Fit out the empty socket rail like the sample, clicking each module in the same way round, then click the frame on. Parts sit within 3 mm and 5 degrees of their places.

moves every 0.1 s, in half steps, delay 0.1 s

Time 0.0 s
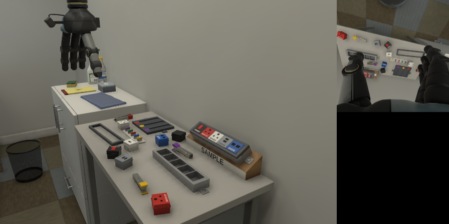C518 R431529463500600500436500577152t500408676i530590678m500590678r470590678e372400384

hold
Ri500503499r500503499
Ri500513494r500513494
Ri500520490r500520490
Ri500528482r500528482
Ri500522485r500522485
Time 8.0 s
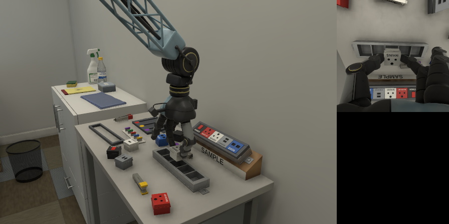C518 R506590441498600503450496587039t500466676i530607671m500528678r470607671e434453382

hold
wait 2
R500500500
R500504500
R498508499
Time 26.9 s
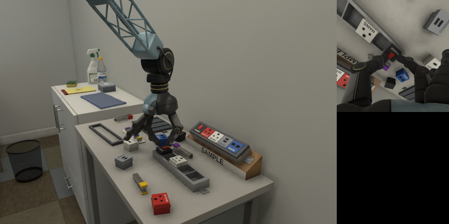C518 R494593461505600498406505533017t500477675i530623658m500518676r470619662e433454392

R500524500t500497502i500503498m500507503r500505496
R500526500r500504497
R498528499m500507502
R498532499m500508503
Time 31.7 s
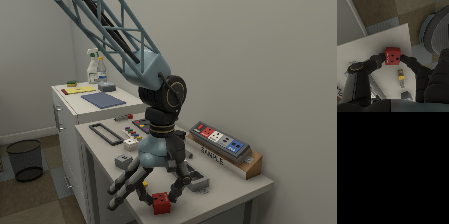C518 R494601392497600500402497481036t500470676i530621660m500528678r470621661e433452340

R500482508500504500500i500492506r500493505
R500472516500512500500i500492505
R503470528500530500500i500492505r500501499
R505470536499548502500i500492505
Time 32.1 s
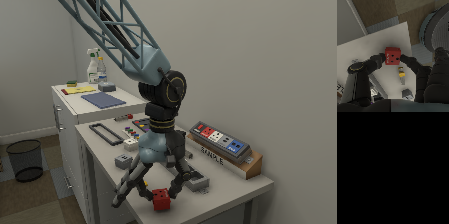C518 R494598394497600500401497485035t500470676i530611668m500528678r470606671e432450341

R505472543499564502500i500492505
R505476545500574500500i500492505r500504497
R506480547500580500500
R506482547500580500500
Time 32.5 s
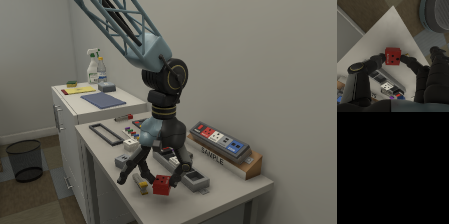C518 R495593402497600501404496527035t500470676i530601674m500528678r470603673e430445350

R504484549500580500500
R504486549500580500500
R506486549500580500500
R506488549500578500500e491492558
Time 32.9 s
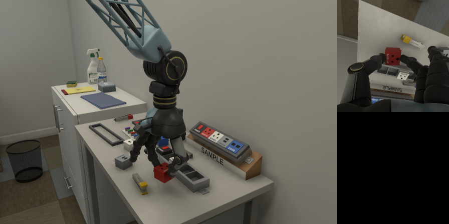C518 R496589412498600503434496575035t500470676i530599675m500528678r470602674e428441363

R506490549500578500500
R506490549500580500500
R505492551500580500500
R503492550500580500500
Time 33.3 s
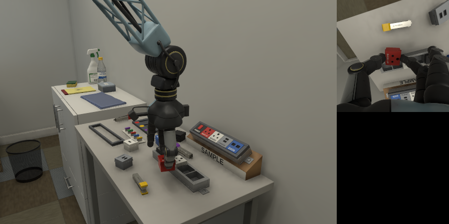C518 R497587422500600504486496599035t500470676i530598675m500528678r470602674e426439375

R503494550498580499500
R507494552498580499500
R505498553500578500500
R505500551500578500500
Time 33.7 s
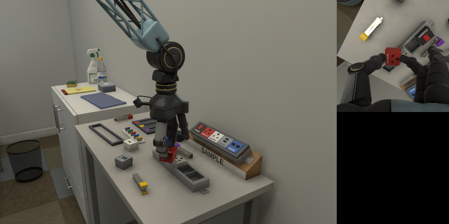C518 R499586433502600503542497591035t500470676i530598675m500528678r470602674e423439390

R506502549500570500500
R505504551498558499500
R504508547498538499500
R503512542501522498500
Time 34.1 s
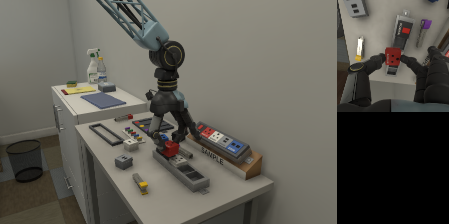C518 R500586443502600501581497559035t500470676i530598675m500528678r470602674e420442403

R503516530
R504514518
R502510509
R499508502500500500500
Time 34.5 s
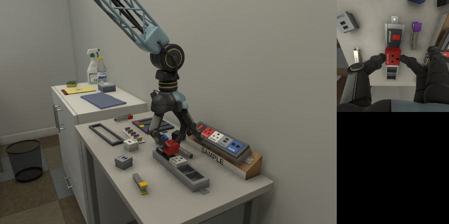C518 R501589450503600501586497551035t500470676i530598675m500528678r470602674e420445409

hold
hold
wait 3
R500502500
R499504502498502499500
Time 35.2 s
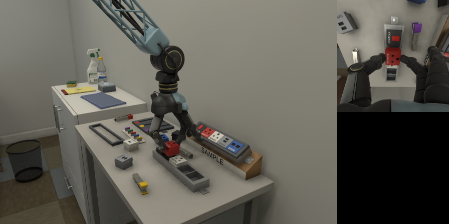C518 R501590450503600501586497551035t500470676i530598675m500528678r470602674e421446409

R501508504
R501510504
R499510502498500499500
R500508500
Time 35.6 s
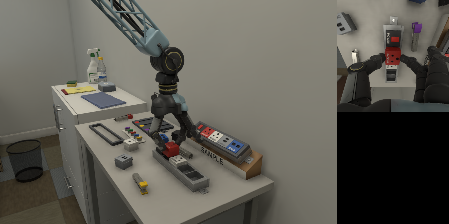C518 R501591451503600500587497550035t500470676i530598675m500528678r470602674e421447411

R499508502
R500510500
R500510500
R500510500
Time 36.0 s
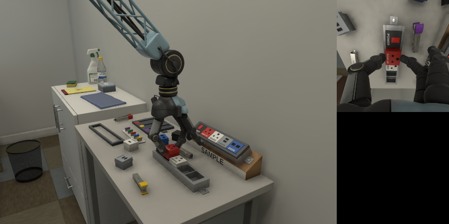C518 R501593451504600499587497550035t500470676i530598675m500528678r470602674e421448412

R500510500
R500512500
R500510500
R500510500
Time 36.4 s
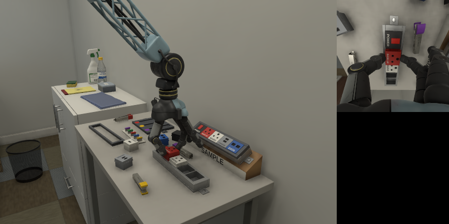C518 R501596451504600499587497550035t500470676i530598675m500528678r470602674e422450412

R500508500
R500510500
R500510500
R498508499
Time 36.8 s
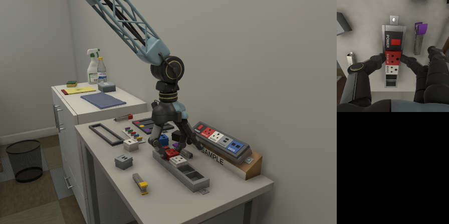C518 R501598451503600499587497550035t500470676i530598675m500528678r470602674e423451413

R498506499
R500506500
R500506500
hold
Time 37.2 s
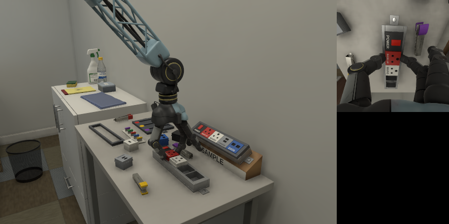C518 R501599451504600500587497550035t500470676i530598675m500528677r470602674e423452413

R500500500
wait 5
Rt500509497m500486496r500503498
R498498499t500499500m500499500r500501500
Rm500501500
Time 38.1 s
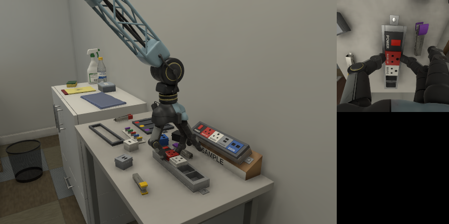C518 R501599451504600499586497550035t500470676i530598675m500528677r470602674e423452413

R500496500r500501499
Rt500499500m500500499
R500494500i500502499m500500499
R500486500t500495500i500506497m500504500r500503498
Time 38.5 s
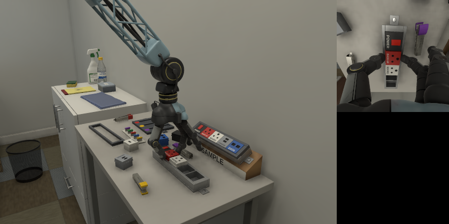C518 R501598451504600499586497550039t500468676i530598675m500530678r470602674e423451413

R498474499t500492500i500514491m500507501r500514491
R493470496499500502500t500493500i500518488r500515490
R486474492499500504500t500497500i500516488m500503500r500516488
R479486486498500508500i500513490m500501500r500511491
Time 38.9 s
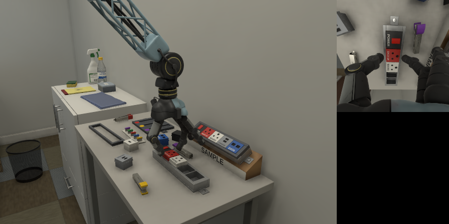C518 R500594451503600499586497550051t500462676i530610668m500536678r470613667e421448412

R473494485500500508500i500508493r500505496
R475504485500500508500r500505496
R480510489498502506500i500502498r500504497
R489520493
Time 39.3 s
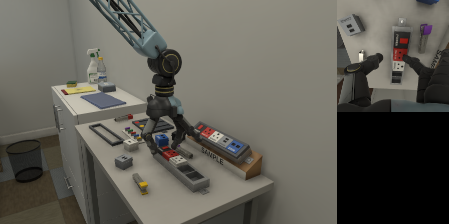C518 R495592448499600499586502550052t500461676i530623658m500537678r470621660e421446410

R496526499499500502500i500501499
R500528500
R499530498
R495532497
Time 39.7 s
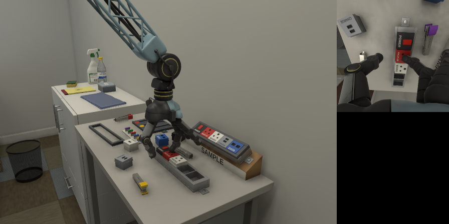C518 R494595448498600499587502550050t500461676i530624657m500535676r470624657e422447410

R495534497m500504504
hold
Rm500505506
R493530496m500506506
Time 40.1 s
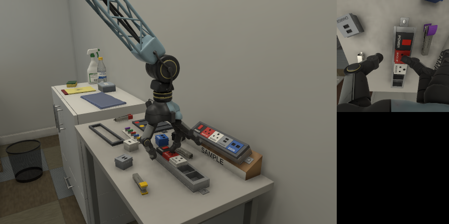C518 R495596448500600500587500550049t500461676i530624657m500533674r470624657e422447410

Rm500507507
R493530496t500498500m500511507
R493526496t500494500m500516507
R493520496t500492500m500521506
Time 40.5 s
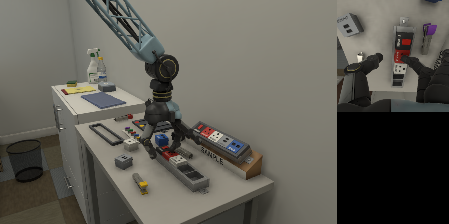C518 R495596448501600501587499550049t500461676i530624657m500533676r470624657e421447410

R496502499m500523505
R499480504496506507500m500524504
R501458521497520505500m500523502
R499444537498536501500m500503499
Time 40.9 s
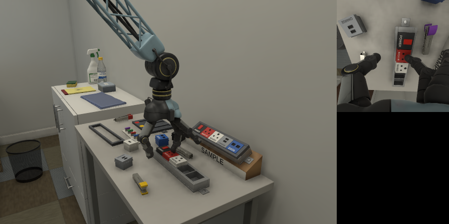C518 R494594448499600500587501548073t500454676i530624657m500550681r470624657e420446409

R496446555500554500500m500491497
R497462565500570500500m500488497
R498476572499578498500m500491498
R497486576499580498500
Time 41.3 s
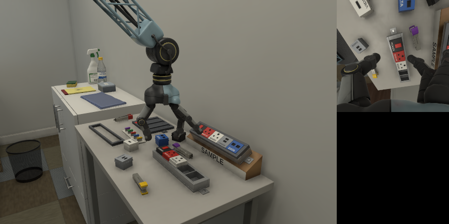C518 R494584458498600500599502514073t500453676i530624657m500549679r470624657e414443417

R496494580499580496500
R498502578499580496500
R496510578499580496500
R495514575499580498500
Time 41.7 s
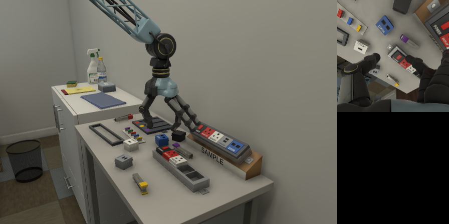C518 R493582474500600500591500458069t500453676i530624657m500545678r470624657e408448431

R496522569497576497500
R498528562497572497500
R499530543499558498500
R500528525499540498500
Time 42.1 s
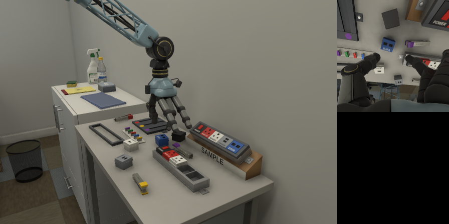C518 R492586488501600497555497416069t500453676i530624657m500545678r470624657e403458445

R500520508501520498500
R499512504500508500500
R500502500500502500500
R500500500
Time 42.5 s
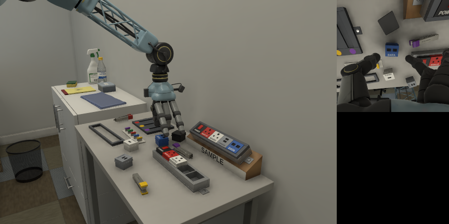C518 R492590492501600497537497407069t500453676i530624657m500545678r470624657e402463449

hold
hold
hold
R501512502t500503500m500496500
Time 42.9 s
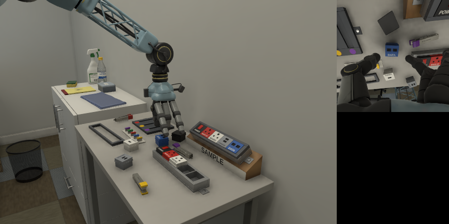C518 R492590492501600497537497407069t500453676i530624657m500545678r470624657e402464449

R501524504t500505500m500495500
R502536507m500495500
R503538505t500505500m500495500
R501534502t500505500m500495500
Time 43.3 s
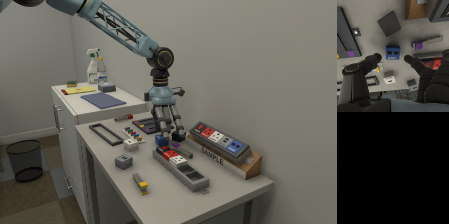C518 R493595493501600497537496407060t500457676i530624657m500541678r470624657e403467450

R499526502t500505500m500495500
R498518499t500505500m500494500
R500512500t500505500m500494500
Rt500505500m500494500
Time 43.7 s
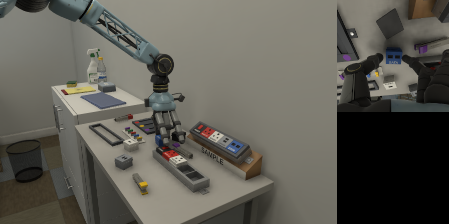C518 R493601493501600497538496407049t500462676i530624657m500535678r470624657e405470451

Rt500505500m500494500
Rt500505500m500494500
Rt500504499i500500501m500494498
Rt500510497i500495504m500484495r500494505
Rt500516495i500493506m500475491r500493506
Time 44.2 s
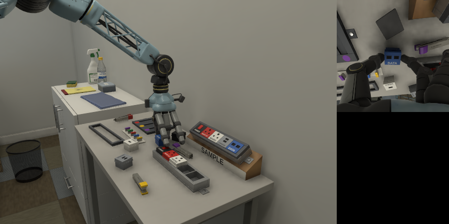C518 R493601493501600497538497407042t500466676i530625657m500531679r470624657e405471451

Rt500518494i500492506m500473490r500492506
R500492500t500518494i500492506m500472490r500492506
R501480498t500518495i500492506r500492506
R504448486i500492505r500492506
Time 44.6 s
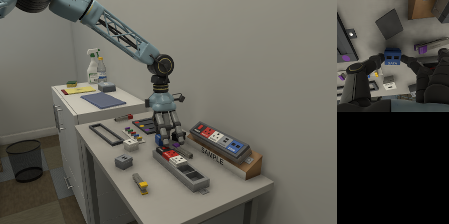C518 R493600493501600496538496407039t500467675i530616663m500529678r470619661e405471451

R510420470500498500500i500492505r500492505
R523408438500496500500i500492505r500492505
R535418408500496500500i500492505r500492505
R544440381500494500500i500492504r500492505
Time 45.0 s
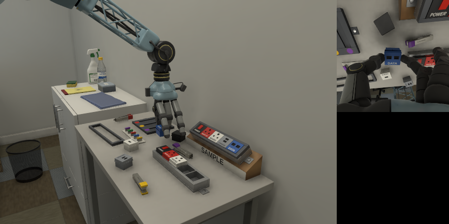C518 R495587487502600497539496408039t500467676i530607670m500529678r470609668e403460446

R546460372499494502500i500491504r500492505
R547484368499494502500i500493504r500491504
R550498366500494500500
R548512366500492500500r500495502
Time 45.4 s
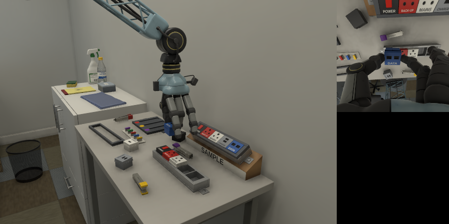C518 R504578461502600497543497410039t500467675i530597675m500529678r470599674e408450433

R547518370500492500500
R543530377499494502500
R539536390498494499500
R530540417
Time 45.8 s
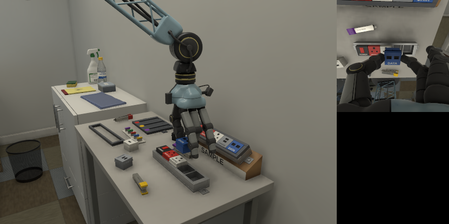C518 R513581434501600497547497412039t500467676i530595677m500529678r470595676e417449420

R519538445500498500500
R510528472500498500500
R505516489
hold
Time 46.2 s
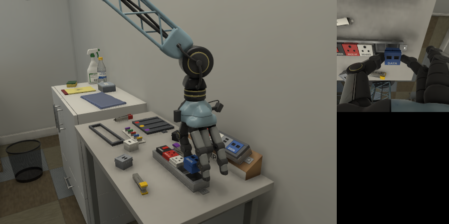C518 R518589421501600497550497413039t500467676i530595677m500529678r470595676e423453414

hold
hold
hold
hold
R500500500
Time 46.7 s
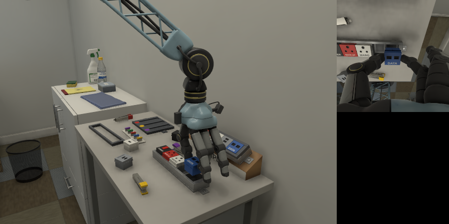C518 R518590421502600497550496413039t500467676i530595677m500529678r470595676e423454414

R502502501499500502500
R504502501499500504500
R506504502497500503500
R504506501
R499508502499500502500
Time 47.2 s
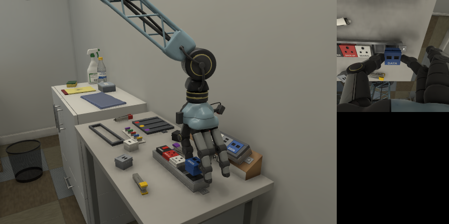C518 R519590421500600496550497413039t500467676i530595677m500529678r470595676e424455415

R500510500
R500510500
R499510502
R499510502
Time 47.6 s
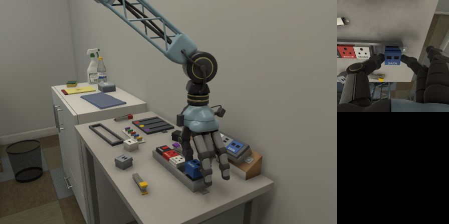C518 R519592421499600496550497413039t500467676i530595677m500529678r470595676e425457415

R500512500
R500512500
R500510500
R498510499
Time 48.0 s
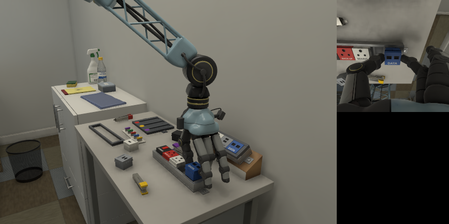C518 R519594422499600496550497413039t500467676i530595677m500529678r470595676e426459415

R498510499
R498510499
R500510500
R500512500
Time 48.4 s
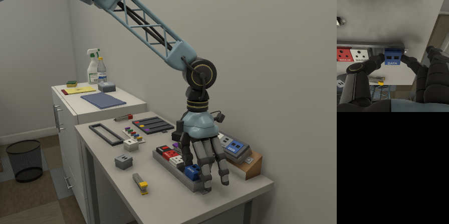C518 R519597421499600496550497413039t500467676i530595677m500529678r470595676e427460416

R500510500
R500508500
R500506500
R500508500
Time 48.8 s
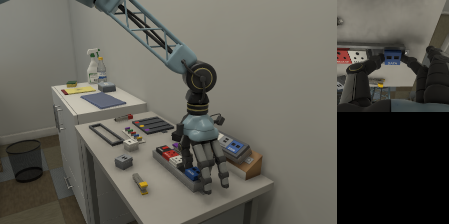C518 R519599421499600496550497413039t500467676i530595677m500529678r470595676e427461416

hold
R500500500
hold
hold
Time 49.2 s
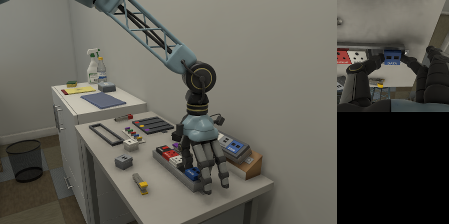C518 R519599421499600495550496413039t500467676i530595677m500529678r470595676e427461416

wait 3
Rt500510498m500485496
R500498500t500501500m500498500
Rt500499500m500501500
R500496500
Rt500499500
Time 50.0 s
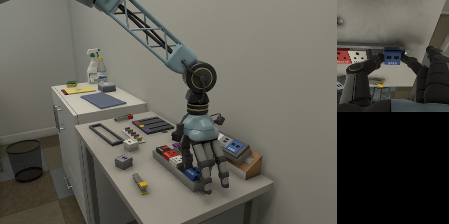C518 R519598421499600496550497413042t500466676i530595677m500531678r470595676e427461416

R500494500m500500499
R500486500t500496500m500504500
R498474501t500493499i500515492m500508500r500514493
R494470507502500501500i500517491r500517491
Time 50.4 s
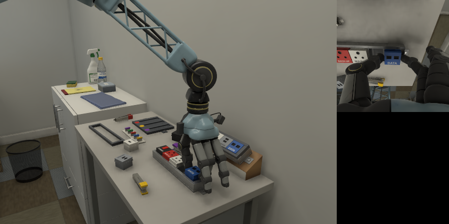C518 R519597421499600496550497413045t500464676i530595677m500532678r470595676e427460415

R490474514504500501500t500497500i500517490m500504500r500521488
R486486523508500502500i500513491r500517488
R484494531510500501500i500510493r500513490
R483504526508500500500i500509493r500506495
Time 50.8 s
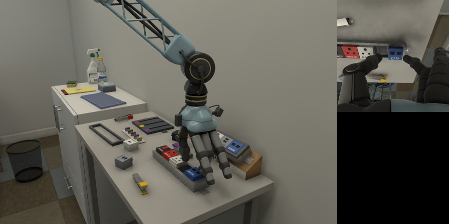C518 R517592424499600499550499413056t500459676i530614666m500538678r470618663e425456415

R487510519506500502500i500506495r500505496
R493520511i500505495r500504496
R499526504
R500528500i500502498r500503497
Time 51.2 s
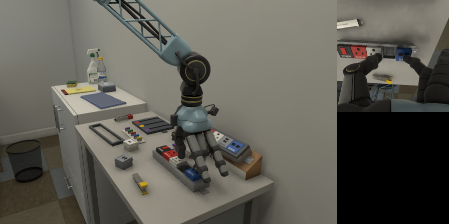C518 R515594429498600503550503413056t500459676i530623659m500538678r470622659e425455414

R499530502i500505496r500505496
R497532503i500505496m500502503
R497534503r500503497
Rm500503504
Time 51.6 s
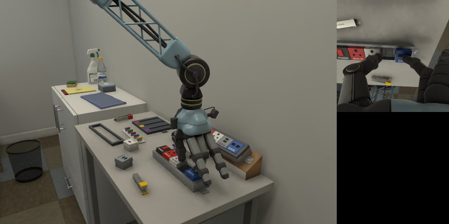C518 R515595428499600502550502413054t500459676i530624657m500537675r470624657e425457415

Rm500503504
Rm500504504
Rm500505505
Rt500498501m500508505
